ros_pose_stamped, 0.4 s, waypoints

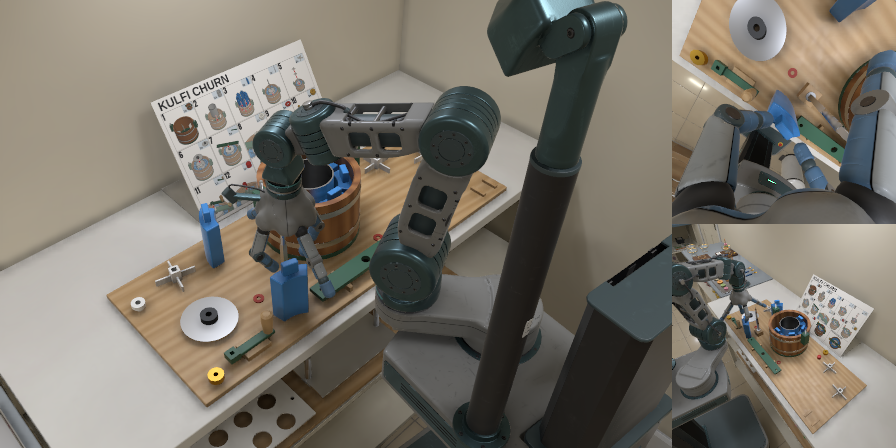R 370 234 166, 0 0 -100, 0 -100 0, 46, tips 0 -33 157, 124 0 138, 0 33 157, -124 0 138. Base. Camera -372 686 1039, 59 -44 -68, -60 -80 0
pose: {position: {x: 0.3703, y: 0.2345, z: 0.1660}, orientation: {x: 1.000, y: -0.001, z: 0.000, w: 0.002}}
gripper: {position: 0.0465}
thumb: {thumb_x: 0.0000, thumb_y: -0.0326, thumb_z: 0.1571}
index: {index_x: 0.1238, index_y: 0.0000, index_z: 0.1384}
middle: {middle_x: 0.0000, middle_y: 0.0329, middle_z: 0.1575}
ring: {ring_x: -0.1242, ring_y: 0.0000, ring_z: 0.1380}
base: {forward: 0.0000, left: 0.0000, turn_left: 0.000}

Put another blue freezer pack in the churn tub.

pose: {position: {x: 0.3713, y: 0.2354, z: 0.1497}, orientation: {x: 1.000, y: 0.007, z: 0.000, w: 0.002}}
thumb: {thumb_x: 0.0000, thumb_y: -0.0324, thumb_z: 0.1570}
index: {index_x: 0.1235, index_y: 0.0000, index_z: 0.1385}
middle: {middle_x: 0.0000, middle_y: 0.0327, middle_z: 0.1575}
ring: {ring_x: -0.1239, ring_y: 0.0000, ring_z: 0.1389}
base: {forward: 0.0001, left: 0.0000, turn_left: 0.000}
